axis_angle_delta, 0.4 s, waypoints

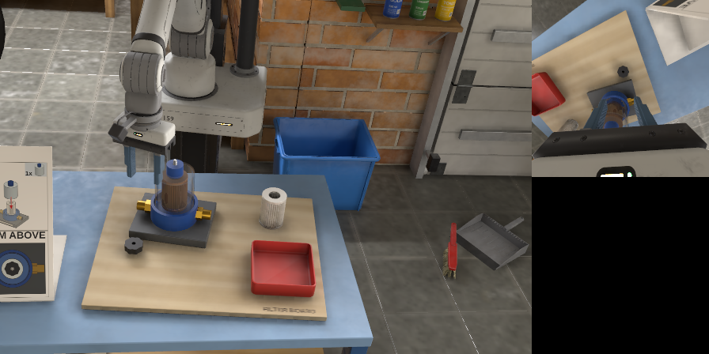R 674 -8 200, 1 0 -100, -26 -96 0, 48. Base. Camera 1703 205 972, -81 2 -59, -4 99 10

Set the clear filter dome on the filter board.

position: -6.2 4.3 2.2; rotation: 0.15 0.99 0.02 0.2
